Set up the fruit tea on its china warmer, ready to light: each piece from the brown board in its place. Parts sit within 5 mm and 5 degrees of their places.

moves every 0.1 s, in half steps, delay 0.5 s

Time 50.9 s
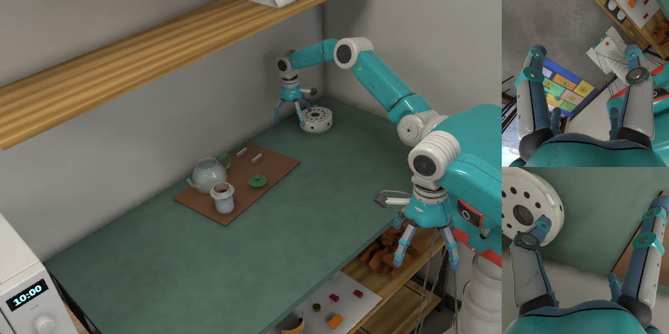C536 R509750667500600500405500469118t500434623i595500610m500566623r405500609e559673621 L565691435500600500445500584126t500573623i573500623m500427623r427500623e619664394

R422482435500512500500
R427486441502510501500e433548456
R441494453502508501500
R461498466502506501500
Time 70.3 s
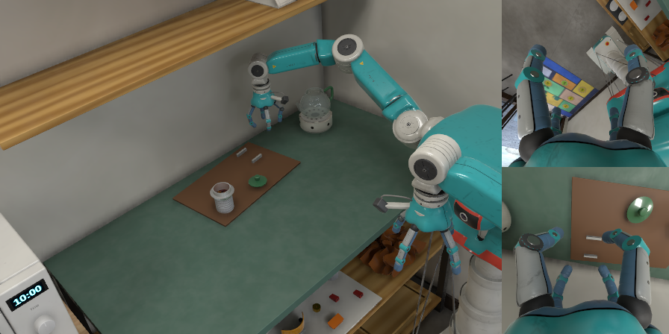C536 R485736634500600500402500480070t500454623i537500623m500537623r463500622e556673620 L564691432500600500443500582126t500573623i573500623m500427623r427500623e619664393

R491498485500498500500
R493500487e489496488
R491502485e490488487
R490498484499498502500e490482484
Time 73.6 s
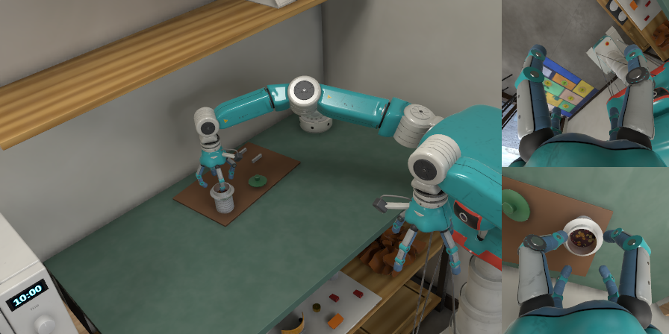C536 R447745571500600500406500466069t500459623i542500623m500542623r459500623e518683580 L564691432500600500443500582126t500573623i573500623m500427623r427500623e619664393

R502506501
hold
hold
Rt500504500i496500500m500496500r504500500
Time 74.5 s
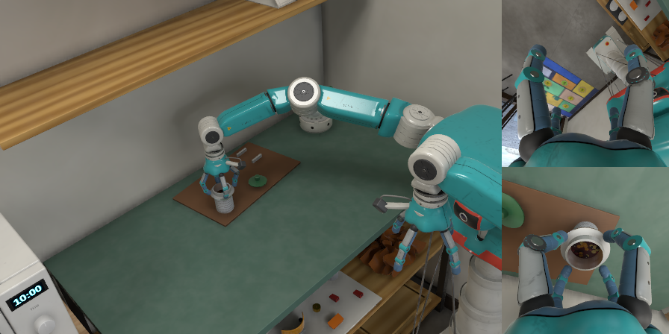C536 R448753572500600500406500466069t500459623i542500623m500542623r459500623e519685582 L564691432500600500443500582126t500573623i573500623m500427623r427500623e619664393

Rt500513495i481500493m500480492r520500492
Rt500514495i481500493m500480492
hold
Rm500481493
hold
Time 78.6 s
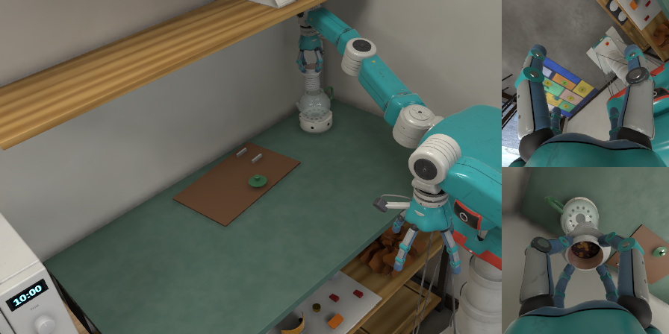C536 R531712687500600499418499443051t500468623i532500623m500533623r467500623e563679625 L564691433500600500443500582126t500573623i573500623m500427623r427500623e619664393

hold
hold
hold
hold
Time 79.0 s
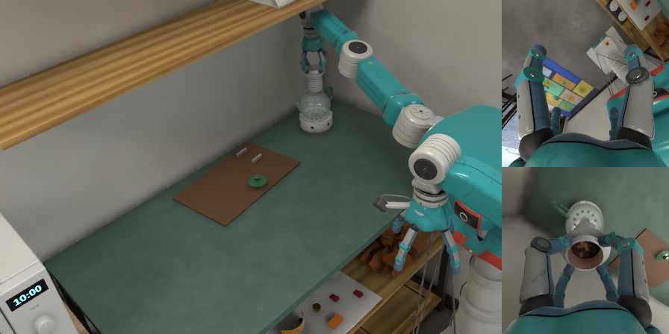C536 R534715689500600500418500442051t500468623i532500623m500533623r467500623e561680625 L564691433500600500443500582126t500573623i573500623m500427623r427500623e619664393

R499500502
R498518506e508512506
R495540509e526524513
R497560507e550540524
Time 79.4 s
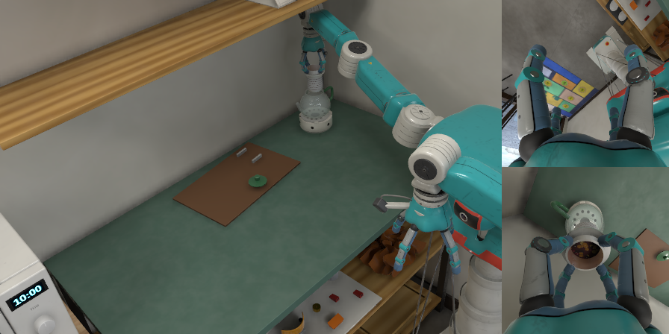C536 R534715689500600500418500442051t500468623i532500623m500533623r467500623e561680625 L564691433500600500443500582126t500573623i573500623m500427623r427500623e619664393

R500570503e556548527
R500564500e542540515
R498550499e524530509
R500532500
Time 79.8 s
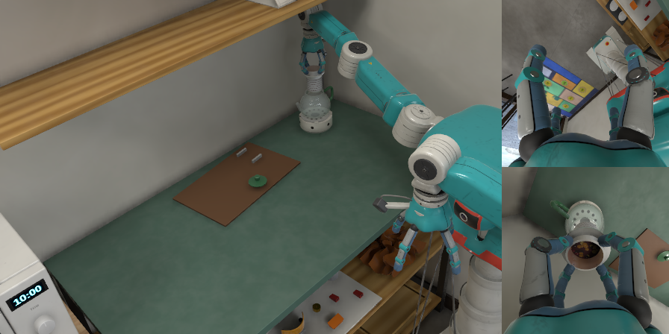C536 R533717689500600500418500442051t500468623i532500623m500533623r467500623e562681625 L564691433500600500443500582126t500573623i573500623m500427623r427500623e619664393

R502518501
R502508501
hold
R502502501500500500500
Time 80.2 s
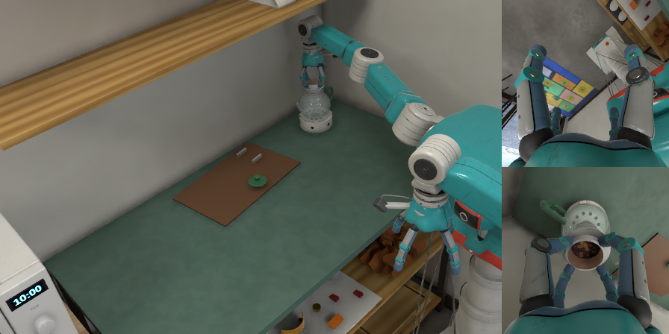C536 R533731690500600500418500443051t500468623i532500623m500533623r467500623e571690630 L564691433500600500443500582126t500573623i573500623m500427623r427500623e619664393

hold
hold
Rt500510497i486499496m500486496r514499496
Rt500503499i495500499m500495499r505500499
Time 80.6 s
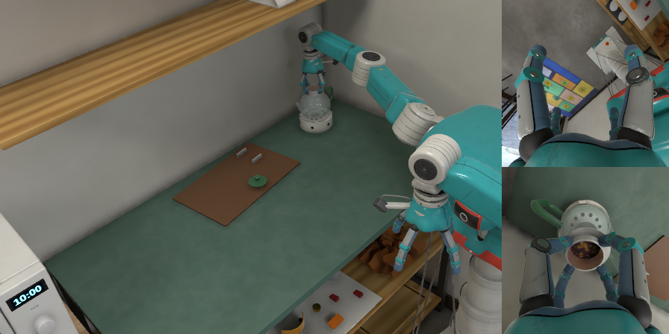C536 R532736690500600500418500443051t500468623i532500623m500533623r467500623e573693631 L564691432500600500443499582126t500573623i573500623m500427623r427500623e619664393

Rt500499500i501500500m500501500r499500500
Rt500498500i502500500m500502500r498500500
Rt500497500i503500500m500503500r497500500
Rt500496500i504500500m500504500r496500500
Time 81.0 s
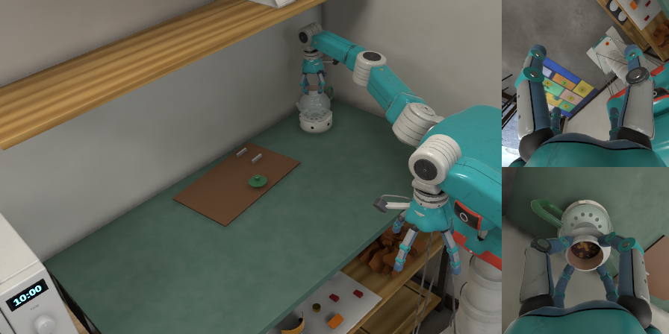C536 R532736690500600500418500443051t500468623i532500623m500533623r467500623e573693631 L564691432500600500443499582126t500573623i573500623m500427623r427500623e619664393

Rt500494500i506500500m500507500r493500500
Rm500507500r493500500
R500498500m500507500r493500500
Rm500506501r497500500
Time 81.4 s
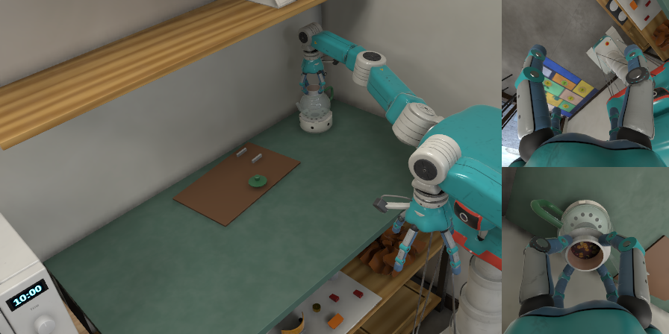C536 R532736690500600500418500443055t500466623i534500623m500535623r466500623e573693631 L564691433500600500443500582126t500573623i573500623m500427623r427500623e619664393

Rm500500501r500500501
hold
Rm500497500r502500500
Rm500498500
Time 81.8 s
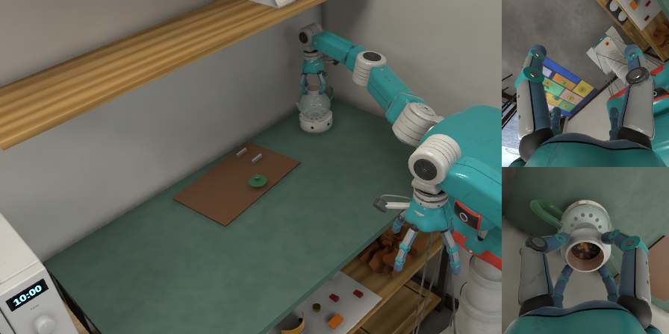C536 R532737690500600500418500443065t500461623i539500623m500539622r460500623e573693631 L564691433500600500443500582126t500573623i573500623m500427623r427500623e619664393

hold
hold
hold
R502498501
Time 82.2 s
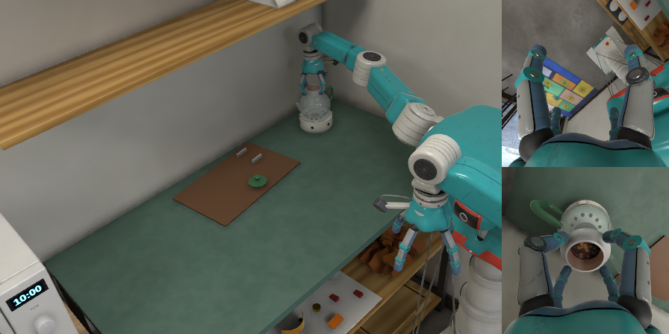C536 R532737690500600500418500443070t500460623i540500623m500543623r458500623e573693631 L564691433500600500443500582126t500573623i573500623m500427623r427500623e619664393

hold
R502498501
hold
hold
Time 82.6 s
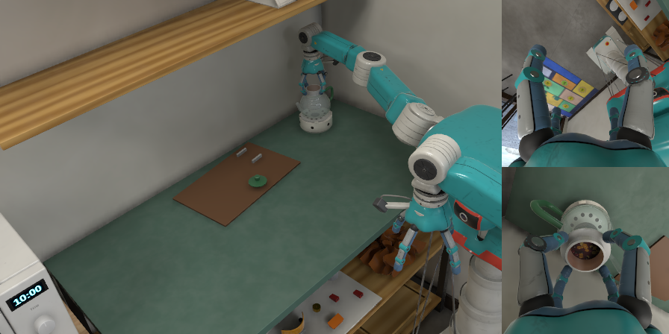C536 R532737690500600500418500443068t500460623i540500623m500541623r459500623e573693631 L564691433500600500443500582126t500573623i573500623m500427623r427500623e619664393

R500476500
R497454495t500504500i496500500m500496500r504500500
R479458468500496500500t500512500i488500500m500488500r512500500
R461472440500494500500m500488500
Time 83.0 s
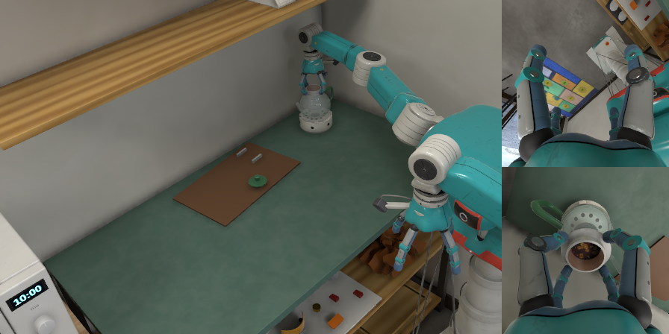C536 R532737690500600500418500443068t500460623i540500623m500541623r459500623e573693631 L564691433500600500443500582126t500573623i573500623m500427623r427500623e619664393

R450494424502494501500t500512500i488500500m500488500r512500500e541490507
R445514415500492500500t500503500i497500500m500496499r503500500e530478501
R444526409497492500500t500505498i492500498m500491497r508500498
R442530410499494502500t500504500i495500500m500494500r505500500
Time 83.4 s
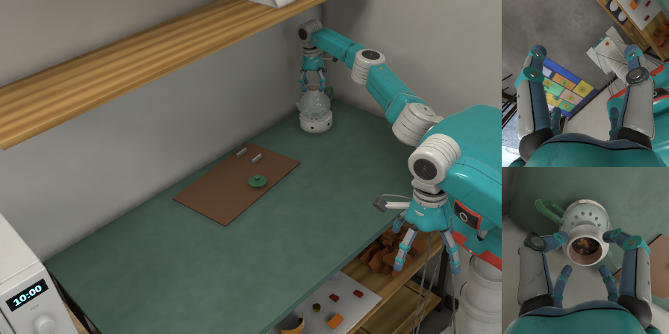C536 R532732689500600500418500442067t500460623i540500623m500541623r460500623e572690631 L564691433500600500443500582126t500573623i573500623m500427623r427500623e619664393

R440530411499494502500i496500500m500496500r504500500
R442528413499492502500i498500501m500498501r502500501
R443528411500492500500t500504499i493500498m500494498r507500498e470506496
R442528410500492500500t500501500i499500500m500499500r501500500e462504493
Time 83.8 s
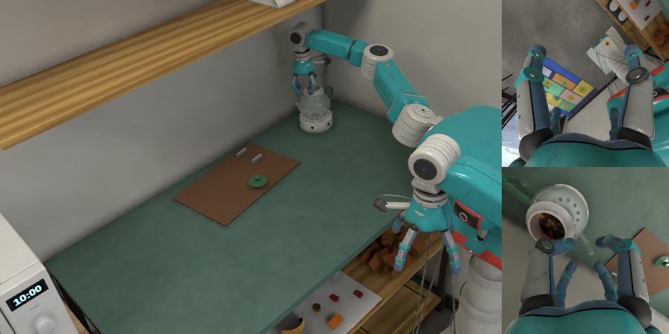C536 R522730674500600501422501438042t500473623i528500623m500528623r472500623e580688632 L564691433500600500443500582126t500573623i573500623m500427623r427500623e619664393

R442526413499492502500e455496489
R442528413499492502500t500498501e450494486
R443528411499492502500e445492482
R442526413500492500500
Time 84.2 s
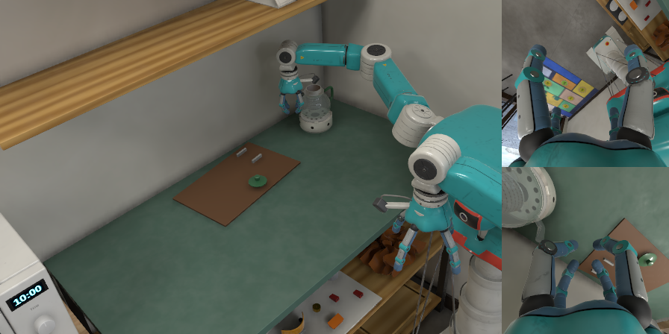C536 R509737654500600500425500434033t500477623i524500623m500523623r476500623e578688631 L564691433500600500443500582126t500573623i573500623m500427623r427500623e619664393

R442526413500492500500
R443528414499494502500
R448528420499494502500
R454528430500494500500
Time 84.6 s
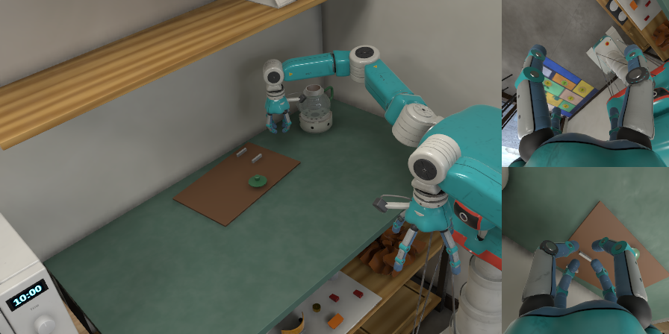C536 R496744633500600500429500430030t500478623i522500623m500522622r478500623e568687629 L564691433500600500443500582126t500573623i573500623m500427623r427500623e619664393

R469524449500494500500
R481520469
R493510487
hold
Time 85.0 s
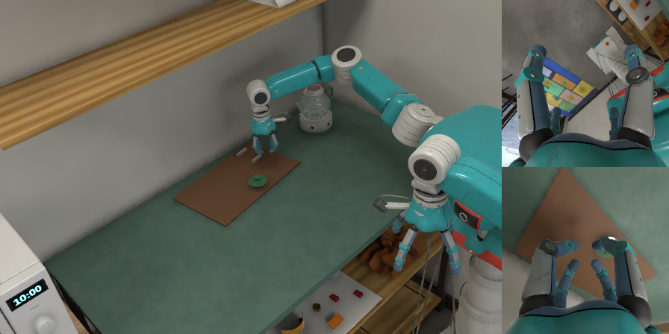C536 R483751614500600500433500426032t500477623i522500623m500522623r478500623e553683622 L564691432500600500443500582126t500573623i573500623m500427623r427500623e619664393

hold
hold
hold
hold
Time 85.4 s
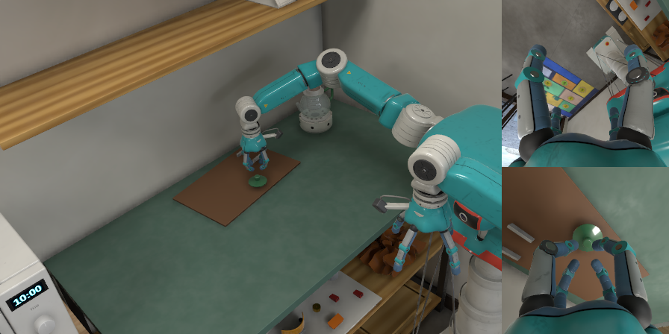C536 R475757602501600500436501423032t500477623i522500623m500522623r478500623e543681614 L564691432500600500443500582126t500573623i573500623m500427623r427500623e619664393

R502498501
hold
hold
R502514501
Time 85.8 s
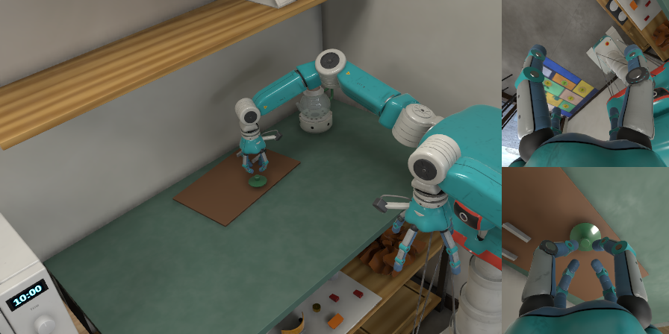C536 R475757601500600500436500423032t500477623i522500623m500522623r478500623e543681614 L564691433500600500443500582126t500573623i573500623m500427623r427500623e619664393

R500530503
R500538503
R502538501
R502528501
R502516501
hold
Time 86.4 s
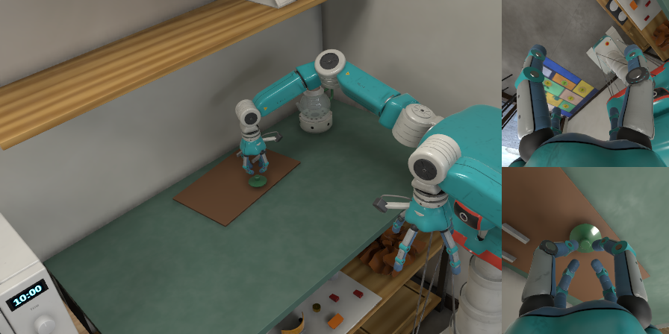C536 R475760601500600500436500423032t500477623i522500623m500522623r478500623e542681614 L564691433500600500443500582126t500573623i573500623m500427623r427500623e619664393

R500500500
Rt500505500i497500501m500497501r503500501
Ri496500501m500496501r504500501
Rt500505500
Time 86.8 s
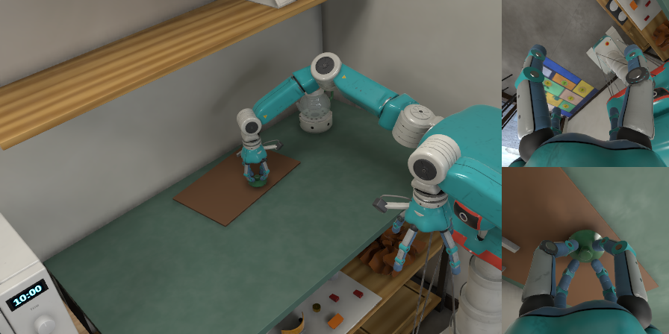C536 R475767602500600500436500424032t500477623i522500623m500522623r478500623e539682612 L564691433500600500443500582126t500573623i573500623m500427623r427500623e619664393

Rt500505500i494500500m500494500r506500500
Rt500505500i494500500m500494500r506500500
Rt500505500i494500500m500494500r506500500
Ri494500499m500494499r506500499
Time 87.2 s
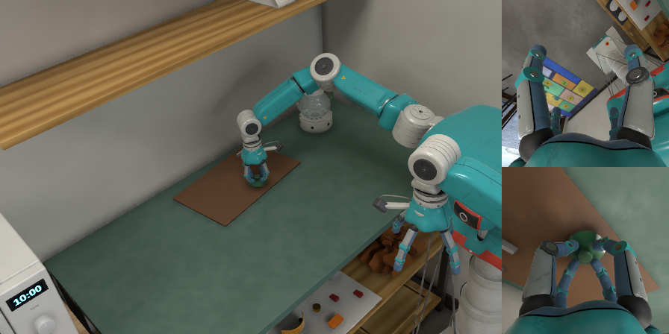C536 R475768602500600500436500424029t500479623i522500623m500522623r478500623e539682611 L564691433500600500443500582126t500573623i573500623m500427623r427500623e619664393

Rt500500499i498500499m500499499r507500499
Rt500505497i492500496m500492496r508500496
Rt500510494i486500492m500486492r513500492
Rt500513493i481500489m500481489r517500489
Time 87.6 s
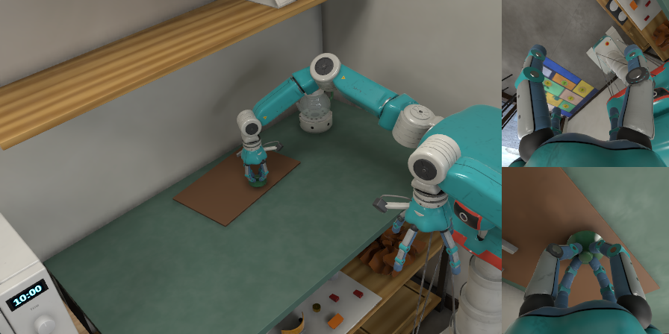C536 R475768602500600500436500424018t500485624i516500624m500516624r484500624e539682611 L564691433500600500443500582126t500573623i573500623m500427623r427500623e619664393

Rt500512494m500482490r516500490
hold
Rm500483491r515500492
hold
R502494501
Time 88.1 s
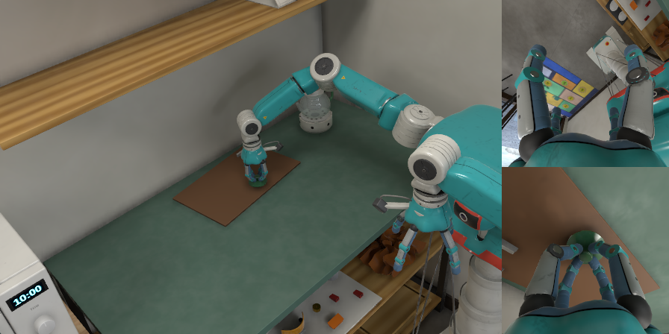C536 R475768602500600500436500424015t500486623i515500624m500514623r487500624e539682611 L564691433500600500443500582126t500573623i573500623m500427623r427500623e619664393

R502476501
R505456504
R518444525
R532440549
R544444566
R551450577
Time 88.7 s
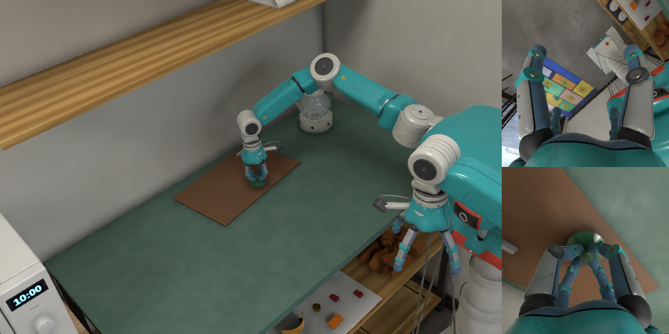C536 R475768602500600500436500424014t500487623i514500623m500514623r487500623e539682611 L564691433500600500443500582126t500573623i573500623m500427623r427500623e619664393

R553456581
R555460582
R556460583
R556460583
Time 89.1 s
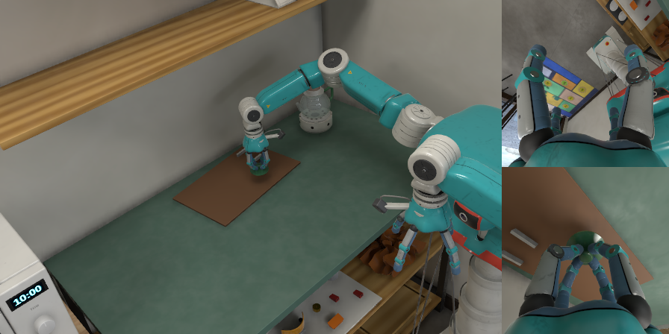C536 R478757607500600500436500423014t500487623i514500623m500514623r487500623e547682617 L564691432500600500443500582126t500573623i573500623m500427623r427500623e619664393

R555460582
R553462581
R555462582e540508511
R555460582
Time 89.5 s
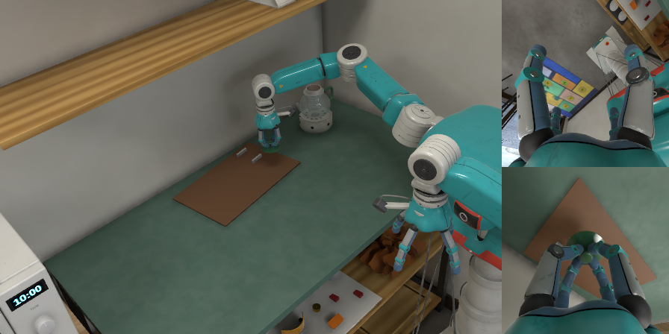C536 R490747624500600500436500423014t500487623i514500623m500514623r487500623e562684626 L564691433500600500443500582126t500573623i573500623m500427623r427500623e619664393

R556460581498500499500m501483491
R556460583m501483491
R555460582m501483491
R553460581m501483491e501496498
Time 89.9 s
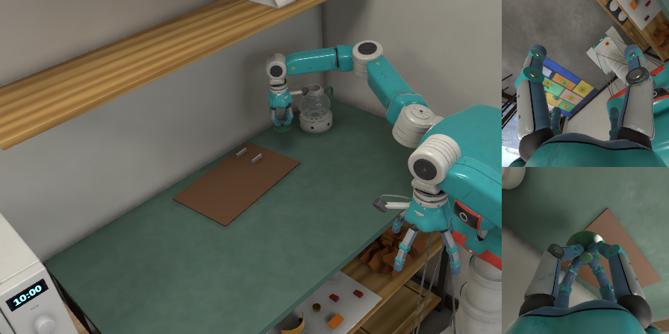C536 R502739643500600500436500423014t500487623i514500623m500514623r487500623e573684630 L564691433500600500443500582126t500573623i573500623m500427623r427500623e619664393

R553462581m502483491e490496497
R553466581m502483491e477494494
R550476576m502483491
R543488565m502483491
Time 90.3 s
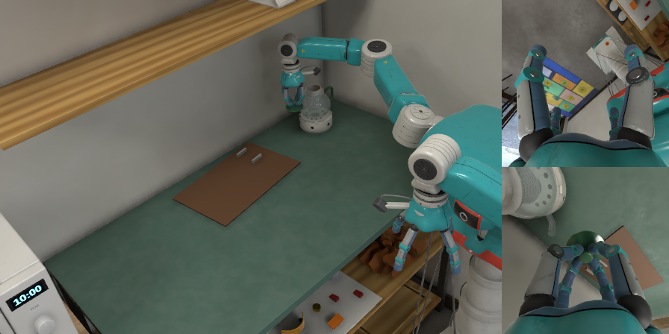C536 R514731661500600500436500423014t500487623i514500623m500514623r487500623e579684631 L564691433500600500443500582126t500573623i573500623m500427623r427500623e619664393

R531500545m502483491
R517510524m502483491
R508510512m502483491
Rm502483491
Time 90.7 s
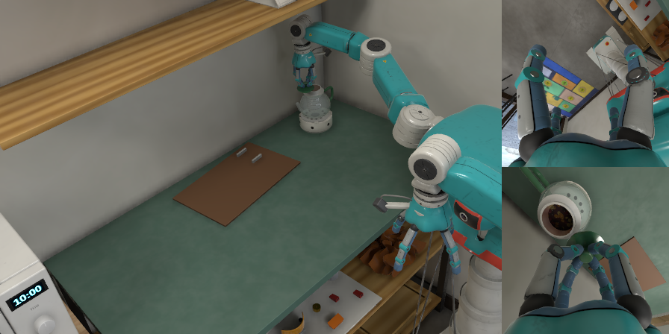C536 R526723679500600500436500423014t500487623i514500623m500514623r487500623e577682630 L564691433500600500443500582126t500573623i573500623m500427623r427500623e619664393

Rm502483491
Rm502483491
Ri481500490m502483491
Rm502483491
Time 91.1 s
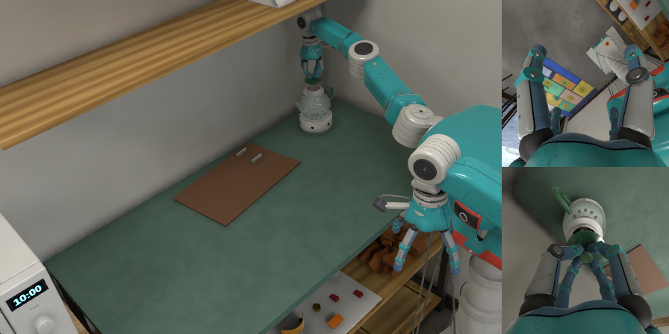C536 R532723689500600500436500423014t500487623i514500623m500514623r487500623e568683628 L564691433500600500443500582126t500573623i573500623m500427623r427500623e619664393

Rm502483491
Ri482500490m502483491
Rm502483491
Rm502483491
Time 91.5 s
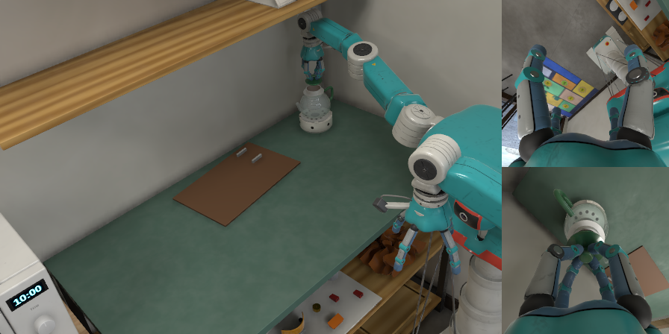C536 R533724690500600500436500423014t500487623i514500623m500514623r487500623e568684628 L564691433500600500443500582126t500573623i573500623m500427623r427500623e619664393

Rm503483491
R500510500m503483491
R497522500m503483491
R499526502m503483491
R499522502t501511495m503483491
R500516500t501511495m503483491
R500510500t501511495m503483491
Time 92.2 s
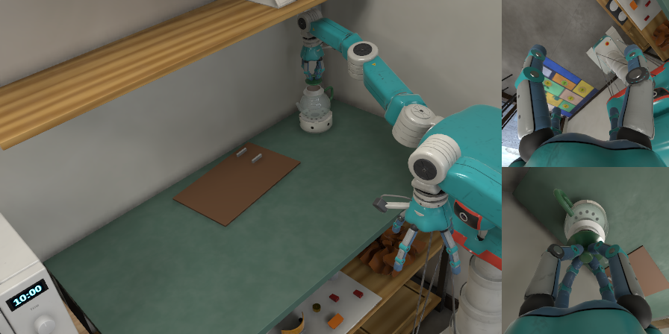C536 R533724690500600500436500423014t500487623i514500623m500514623r487500623e568684628 L564691433500600500443500582126t500573623i573500623m500427623r427500623e619664393

Rt501511494m503483491
Rt501511494i481500489m503483491
Rt501511494i481500490m503483491
Rt501511494m503483491
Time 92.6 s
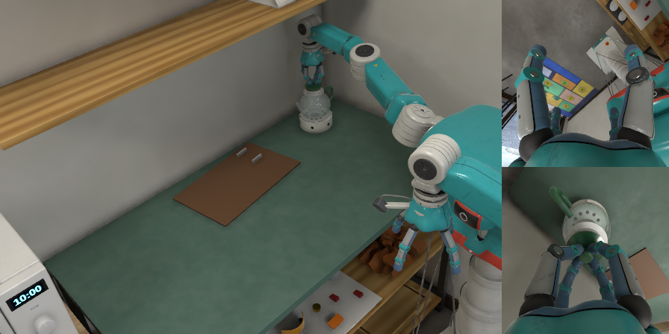C536 R532730690500600500436500423014t500487623i514500623m500514623r487500623e570686629 L564691433500600500443500582126t500573623i573500623m500427623r427500623e619664393

Rt501509496i485500492m502486493r512500494
Rt500503499i494500498m501494498r505500498
Rt500499500i501500500m500501500r499500500
Rt500498500i502500500m500502500r498500500
R502500501t500497499i503500499m500503499r497500499
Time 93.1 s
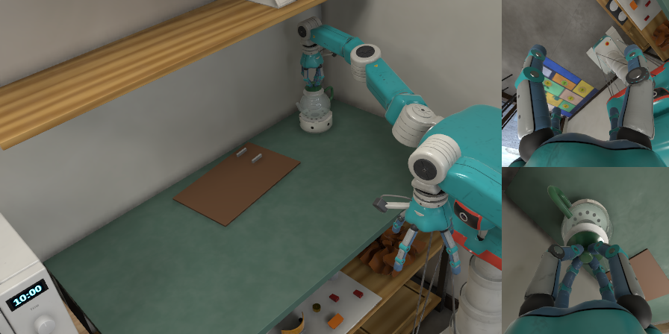C536 R532731690500600500436500423013t500487623i514500623m500514623r487500623e571687630 L564691433500600500443500582126t500573623i573500623m500427623r427500623e619664393

Rt500496499i504500499m500504499r496500499
Rt500495500i505500500m500505500r495500500
Ri504500500m500504500
Ri502500500
Rr498500500
hold
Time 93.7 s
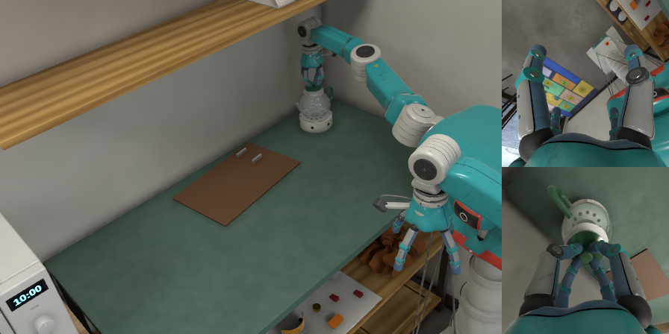C536 R532731690500600500436500423018t500484623i517500624m500516623r485500623e571687630 L564691433500600500443500582126t500573623i573500623m500427623r427500623e619664393

Rr499500500
hold
R500496500
R501482498
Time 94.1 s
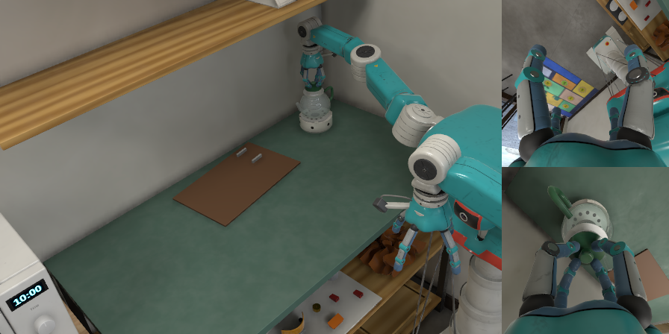C536 R532731690500600500436500423028t500480623i521500623m500521623r480500623e571687630 L564691433500600500443500582126t500573623i573500623m500427623r427500623e619664393

R500464497t500496500i503500500m500503500r496500500
R491450485t500488500i512500500m500512500r488500500
R480444471t500487500i513500500m500513500r487500500
R468452451
R458466433e535486505
R452478426e527494504
